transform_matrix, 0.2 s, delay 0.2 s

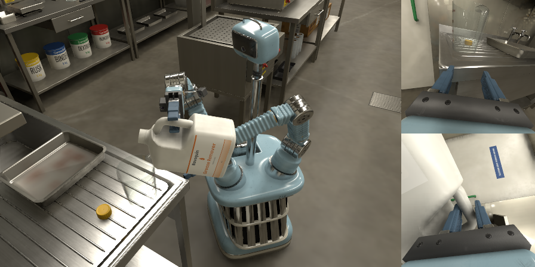R 412 -432 1208, 98 -19 -1, 1 0 100, 32. L 292 -416 895, 40 -91 -11, -92 -40 0, 64. Camera 1083 -486 1704, -77 15 -63, 22 97 -4
right matrix: 0.191 0.006 0.982 0.412 0.982 -0.001 -0.191 -0.432 0.000 1.000 -0.006 1.208; gripper: 0.032
left matrix: 0.047 -0.915 0.400 0.292 -0.097 -0.403 -0.910 -0.416 0.994 0.004 -0.107 0.895; gripper: 0.064

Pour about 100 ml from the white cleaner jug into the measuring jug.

right matrix: 0.193 -0.010 0.981 0.411 0.980 -0.037 -0.193 -0.432 0.038 0.999 0.003 1.212; gripper: 0.000
left matrix: 0.043 -0.916 0.400 0.292 -0.093 -0.402 -0.911 -0.416 0.995 0.001 -0.103 0.897
